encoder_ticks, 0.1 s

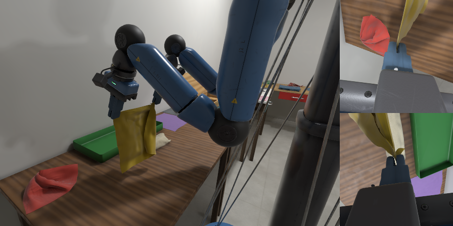R joints -46 12 117 -15 -114 -52, 419 59 270, 34 0 -94, 94 0 34, 3. L joints 13 -4 136 5 -112 -100, 419 278 271, 34 0 -94, -94 0 -34, 2. Torso joints 777. Base. Camera -2 626 456, 50 -80 -32, -84 -54 4
1523,2179,3376,1872,754,1460,3,2198,1998,3600,2102,769,905,2,777,0,0,2048

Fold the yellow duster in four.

1522,2179,3377,1868,758,1459,3,2199,1998,3603,2104,772,905,3,777,0,0,2048
